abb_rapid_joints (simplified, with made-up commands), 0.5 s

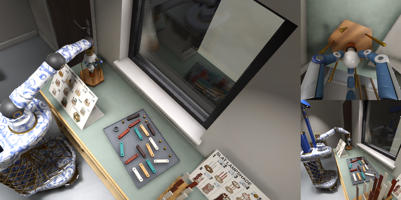R joints 0 57 26 63 -24 65 -144, 646 133 126, 0 0 -100, -98 18 0, 38, tips 0 -27 146, 24 14 145, -24 14 146. Torso joints 585. Base. Camera 64 -828 1423, 47 30 -83, 71 -69 15
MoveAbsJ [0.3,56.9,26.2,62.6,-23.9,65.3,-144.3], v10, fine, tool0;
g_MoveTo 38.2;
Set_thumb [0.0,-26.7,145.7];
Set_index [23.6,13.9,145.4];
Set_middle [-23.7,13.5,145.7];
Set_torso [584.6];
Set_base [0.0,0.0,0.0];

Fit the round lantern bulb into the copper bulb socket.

MoveAbsJ [-2.1,57.1,21.3,62.7,-19.8,63.4,-122.4], v40, fine, tool0;
g_MoveTo 23.5;
Set_thumb [0.0,-14.2,140.6];
Set_index [7.1,5.6,138.4];
Set_middle [-7.9,4.3,138.7];
Set_base [-0.1,0.0,0.0];
